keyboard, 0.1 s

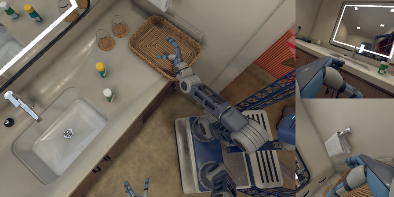R 75 876 502, -87 15 48, 45 -17 88, 81, tips 13 -10 103, 18 89 104, 3 90 105, -11 90 102. L -48 1042 -104, -20 22 95, 95 27 13, 81, tips 13 10 103, 18 -89 104, 3 -89 105, -11 -90 102. Camera 1934, 0 96 28, 100 0 0

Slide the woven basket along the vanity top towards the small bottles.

R> f4 L> a1 f4 w1
